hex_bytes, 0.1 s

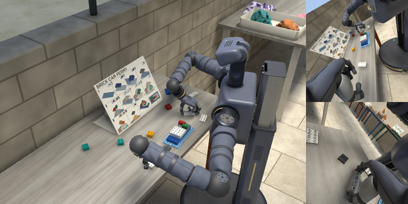R 212 1162 1557, -1 100 0, 100 1 2, 66, tips 15 6 124, 24 87 125, 7 87 126, -10 40 66, -21 39 59. L -24 1016 1006, 0 100 0, -9 0 -100, 15, tips 17 -26 107, 17 -68 108, 6 -44 74, -10 -40 66, -21 -39 60. Base. Camera 1177, 0 57 82, 100 0 0

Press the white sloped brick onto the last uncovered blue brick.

8007FF7F480080080087C80080080080080D800800800800800800800800800800800800800800800800D8E800800800800800800800800800800800800800800800800800800
